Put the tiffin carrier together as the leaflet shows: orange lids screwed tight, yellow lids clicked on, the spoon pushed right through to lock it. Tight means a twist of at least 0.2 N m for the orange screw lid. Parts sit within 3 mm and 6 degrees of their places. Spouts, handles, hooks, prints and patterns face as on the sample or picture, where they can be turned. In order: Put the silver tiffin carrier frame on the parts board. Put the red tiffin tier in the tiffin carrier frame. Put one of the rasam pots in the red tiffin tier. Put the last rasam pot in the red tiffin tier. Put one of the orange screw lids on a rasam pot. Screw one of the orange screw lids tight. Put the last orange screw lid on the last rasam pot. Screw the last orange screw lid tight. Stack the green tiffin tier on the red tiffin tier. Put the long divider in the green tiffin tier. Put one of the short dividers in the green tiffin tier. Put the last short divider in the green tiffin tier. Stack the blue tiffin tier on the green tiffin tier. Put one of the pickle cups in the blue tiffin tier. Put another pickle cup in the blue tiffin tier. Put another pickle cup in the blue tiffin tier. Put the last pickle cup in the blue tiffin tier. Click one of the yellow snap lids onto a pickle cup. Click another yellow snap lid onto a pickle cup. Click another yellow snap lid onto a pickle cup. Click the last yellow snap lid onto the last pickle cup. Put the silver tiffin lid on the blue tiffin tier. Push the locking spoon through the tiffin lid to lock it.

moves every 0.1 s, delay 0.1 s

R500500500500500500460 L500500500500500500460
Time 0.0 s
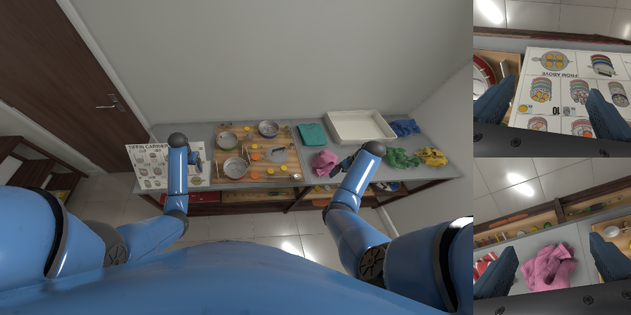C556 R636687344500600500400500506094e588639282 L442687354500600500400500506094e448649277

R491501498500498500460 L499492503501501500460
R477502496501494500460 L499479507503501500460
R463504493502489500460 L497470516506502499460
R452506490502486500460 L494468527509505499460
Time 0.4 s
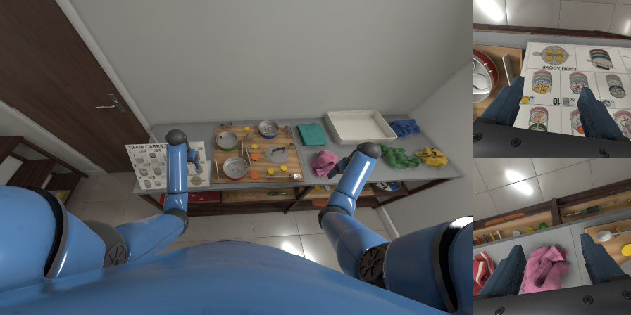C556 R631687343500600501400500501073e584641279 L441682355500600502400500507072e447649278

R447507490502486500465 L492470536509505499469
R446507490502485501500 L493475542508504499500
R447507490502485501500 L494480545507504499500
R447507491502485501500 L495483546506503499500
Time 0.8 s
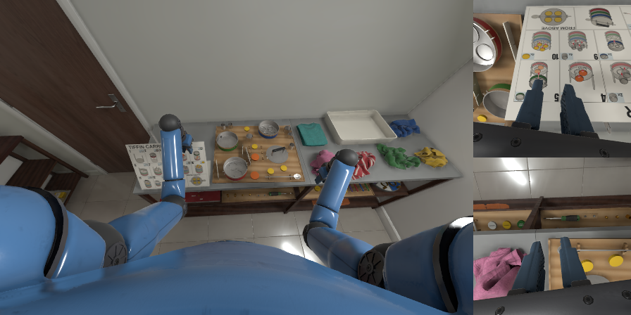C556 R606690338499600504403500476024e572649269 L439668373502599516401500514026e446644290

R447507491502485501500 L495485546506502499500
R447507490502485502500 L495486546506502499500
R447507489502485502500 L495487545505503499500
R447507489502486502500 L494490543505503499500
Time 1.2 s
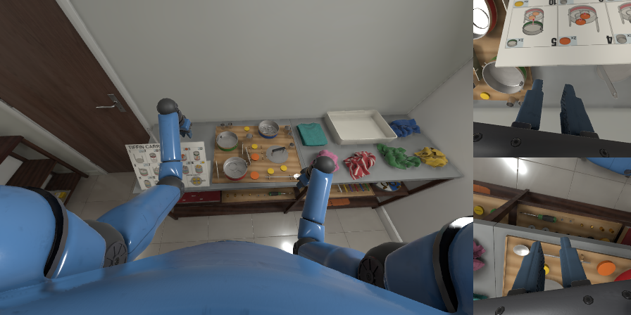C556 R582694334497600507411500454024e562653256 L436662394505597524402500518026e443635304

R446507490502486502500 L495498534504501500500
R446507490502485502500 L498507522503501500500
R447507490502485502500 L500509510
R447507490502485502500 L500504502
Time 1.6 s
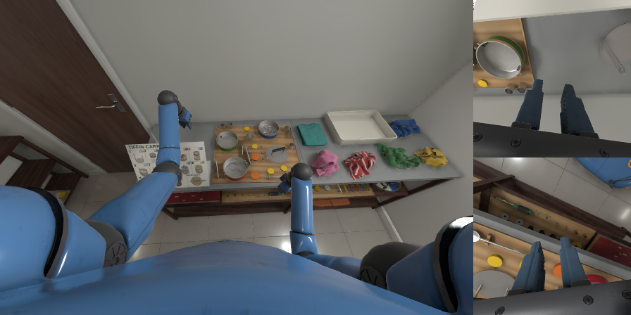C556 R558697329493599509424500435024e558654246 L434662407506596528402500521026e441626313

R446506490502485503500
R446506489501485503500 L500500499
R447507490501486503500
R449507491501486503500
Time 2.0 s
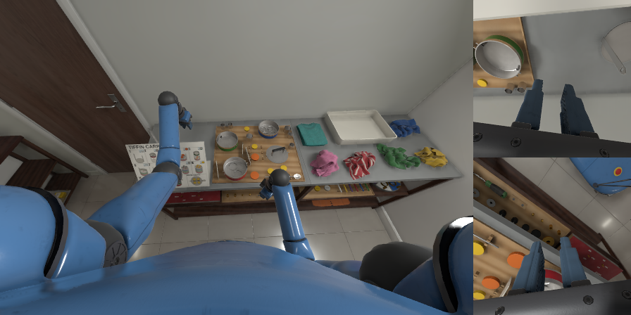C556 R537699325489599509439500421024e558654242 L434663408506596529402500521026e441626314

R459505493501489502500
R472503496501493502500
R485502498500496501500
R495500500500498501500
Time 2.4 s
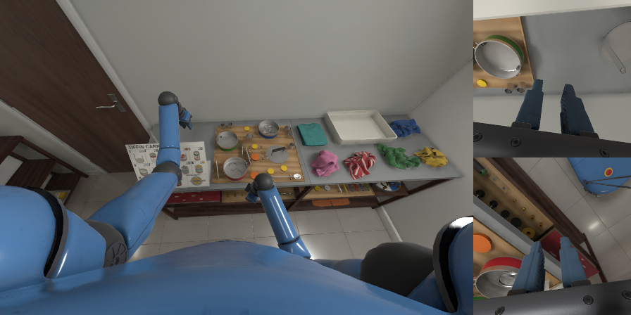C556 R519702320485598508453500412024e558654242 L434663407506596529402500521026e441626314

hold
hold
R500500500
B501499501
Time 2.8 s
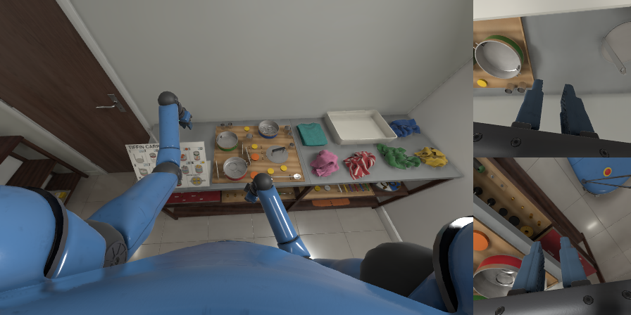C556 R518702321484598508454500411024e557654243 L434663407506596529402500521026e441626314

B505497504
B510495508
B515493512
B519490516
